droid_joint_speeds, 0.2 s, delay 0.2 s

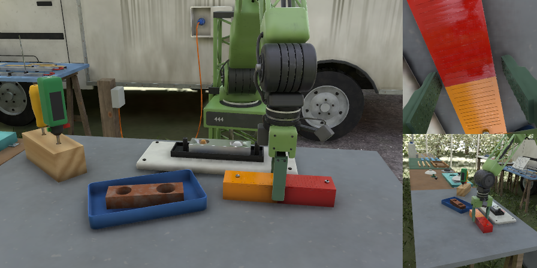R joints -13 38 104 0 37 -81, 817 180 25, 0 0 -100, 100 9 0, 75. Torso joints 571. Base. Camera 1478 186 383, -91 -23 -35, -24 97 -1

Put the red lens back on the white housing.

[0.00, 0.00, 0.00, 0.00, 0.00, 0.00, 0.67, 0.000, 0.000, 0.000, 0.00]
